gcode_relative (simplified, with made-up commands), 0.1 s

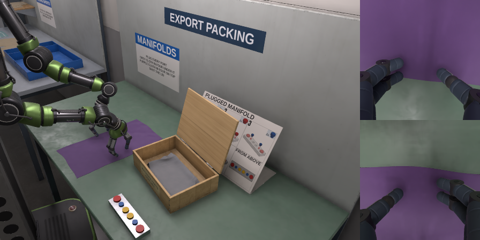R 438 -174 29, 0 0 -100, -94 -35 0, 50, tips 0 -34 145, 12 33 147, -12 33 146. L 398 12 30, 0 0 -100, -98 -21 0, 50, tips 0 34 146, 12 -33 147, -12 -33 146. Base. Camera 208 -1238 871, 38 75 -54, 89 -45 1

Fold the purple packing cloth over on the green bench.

T1 G91 G1 X-0.1 Y-0.6 Z-1.5 A0.0 B0.0 C0.0 S50.1
T2 G91 G1 X0.0 Y0.3 Z-1.2 A0.0 B0.0 C0.0 S50.0
